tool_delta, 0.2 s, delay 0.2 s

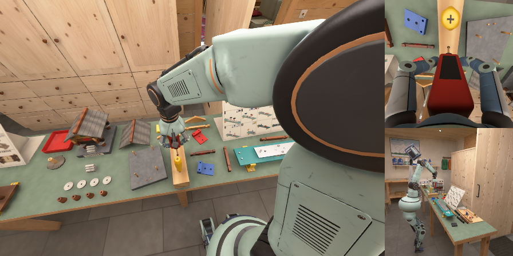R -74 478 308, 0 100 0, -96 0 29, 39, tips 0 -28 145, 24 16 146, -21 13 145. Base. Head -9 52. Camera 678, 0 78 62, 100 0 0

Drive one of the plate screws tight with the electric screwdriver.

R493484466500500505486t500541473i454468452m545475457 B500500500
